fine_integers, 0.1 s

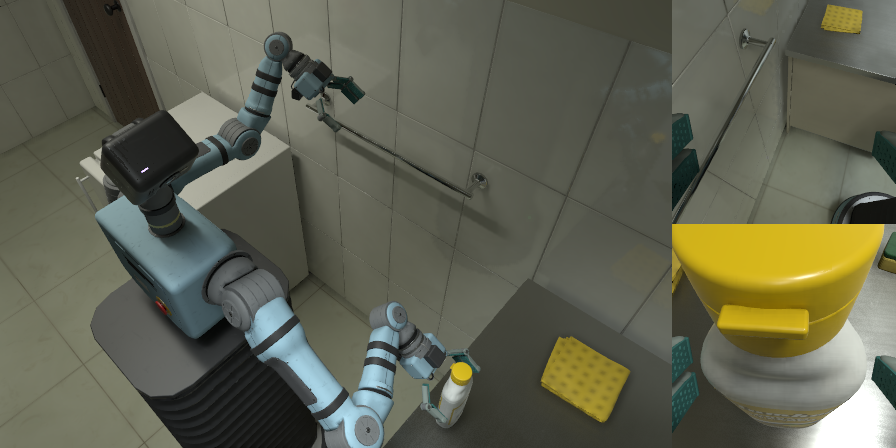R 271 -538 109, 11 -77 -63, -99 -13 -2, 120. L 548 21 410, 26 -72 -64, -94 -34 0, 120. Camera -202 -699 1182, 45 48 -75, 69 -72 -5
27083,-53812,10932,18176,-16049,8821,11997,54841,2121,40956,20276,-14187,9460,11999

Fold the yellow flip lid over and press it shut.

26987,-52902,10966,18139,-15637,9304,11997,54837,2111,40980,20309,-14186,9462,12000
